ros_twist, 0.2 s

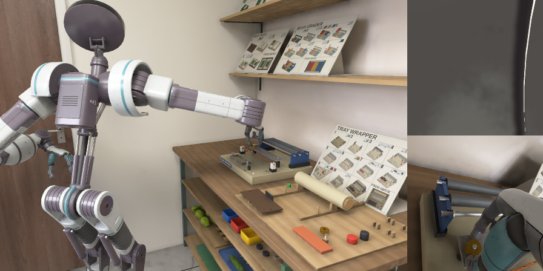R 637 -629 933, 1 0 -100, 0 -100 0, 16, tips 18 33 153, 27 83 155, 9 56 79. L 154 340 844, -36 -28 -89, -25 95 -19, 93, tips 21 -1 153, 30 -115 154, 6 -115 154. Base. Camera -1045 -810 1397, 93 27 -24, 28 -96 -2

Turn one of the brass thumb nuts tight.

right_twist: {linear: {x: 0.000, y: 0.000, z: 0.000}, angular: {x: 0.00, y: 0.00, z: 0.00}}
right_gripper: {position: 0.025}
right_thumb: {thumb_x: 0.006, thumb_y: -0.013, thumb_z: 0.001}
right_index: {index_x: -0.016, index_y: 0.016, index_z: -0.001}
right_middle: {middle_x: 0.000, middle_y: 0.002, middle_z: 0.025}
left_twist: {linear: {x: 0.000, y: 0.000, z: 0.000}, angular: {x: 0.00, y: 0.00, z: 0.00}}
left_gripper: {position: 0.093}
left_thumb: {thumb_x: 0.000, thumb_y: 0.000, thumb_z: 0.000}
left_index: {index_x: 0.000, index_y: 0.000, index_z: 0.000}
left_middle: {middle_x: 0.000, middle_y: 0.000, middle_z: 0.000}
cmd_vel: {linear: {x: 0.000, y: 0.000}, angular: {z: 0.00}}
